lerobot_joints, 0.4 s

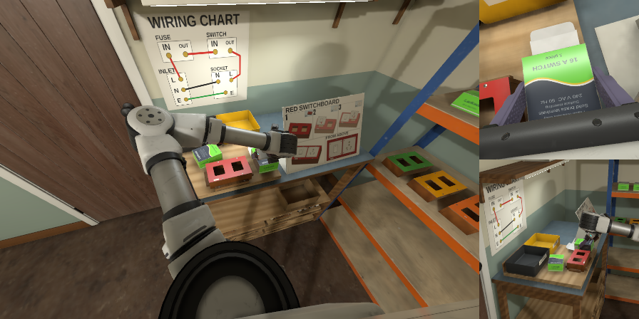R joints -31 105 102 124 122 80 -108, 728 -173 91, 61 9 -79, 15 -99 0, 86. Torso joints 659. Base. Camera 249 -9 600, 67 -8 -74, -12 -99 0
{"j1.pos": -31.0, "j2.pos": 105.4, "j3.pos": 102.4, "j4.pos": 123.8, "j5.pos": 121.9, "j6.pos": 80.3, "j7.pos": -108.3, "grip.pos": 79, "t1.pos": 659.3, "forward.pos": 0.0, "left.pos": 0.0, "turn_left.pos": 0.0}

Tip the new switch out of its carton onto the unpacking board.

{"j1.pos": -31.6, "j2.pos": 105.6, "j3.pos": 99.7, "j4.pos": 121.9, "j5.pos": 115.6, "j6.pos": 79.7, "j7.pos": -104.3, "grip.pos": 73, "t1.pos": 659.3, "forward.pos": 0.0, "left.pos": -0.2, "turn_left.pos": 0.0}
